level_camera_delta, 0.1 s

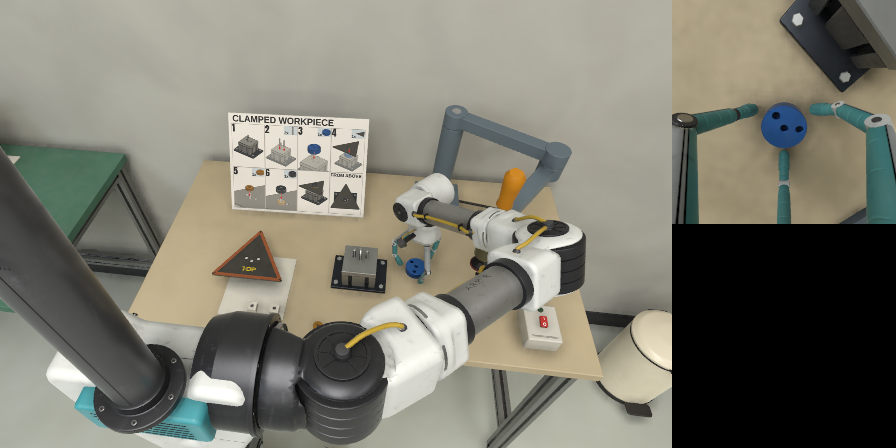R 214 1000 713, 0 100 0, -13 0 99, 76, tips 0 -44 199, 38 22 199, -38 22 200. Base. Camera 1016, -1 75 66, 100 1 0

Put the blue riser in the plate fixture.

R500500500500500500495t500505500i496498500m504497500 B500500500
